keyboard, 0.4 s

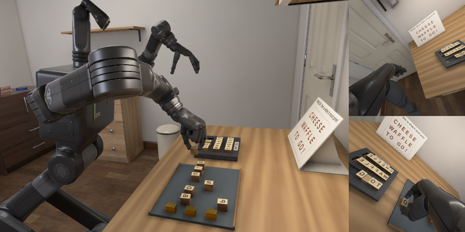R 50 329 752, 0 100 0, 95 0 -30, 10, tips 16 30 124, 16 64 125, 6 45 63, -10 43 56, -22 42 51. L 42 123 1175, 0 100 0, -99 0 14, 96, tips 15 12 123, 21 -106 124, 4 -106 125, -13 -107 122, -28 -104 102. Base. Camera 406, -1 28 96, 100 5 0

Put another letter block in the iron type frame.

R> d38 f1 w88 x10 thumb 0 4 -1 index 1 -4 -1
